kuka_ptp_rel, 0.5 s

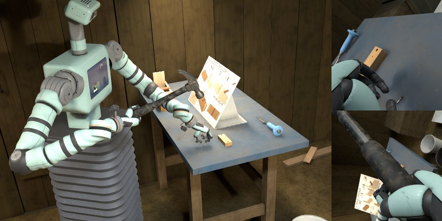R joints -8 59 11 132 -69 57 -117, 322 -199 377, -11 94 31, 71 30 -64, 0, tips 33 55 80, 18 29 63, -2 28 60. L joints 28 28 -43 91 157 91 -137, 494 180 15, 0 0 -100, -94 -34 0, 6, tips 15 -26 90, 15 -53 92, 6 -37 62. Torso joints 330. Base. Camera 851 -1431 973, -29 86 -42, 96 28 -8

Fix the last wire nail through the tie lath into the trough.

R: PTP_REL {A1 0.05, A2 0.03, A3 0.02, A4 0.02, A5 0.00, A6 -0.02, A7 0.08}
L: PTP_REL {A1 -1.48, A2 -2.02, A3 1.32, A4 -2.28, A5 -1.95, A6 -1.41, A7 0.92}
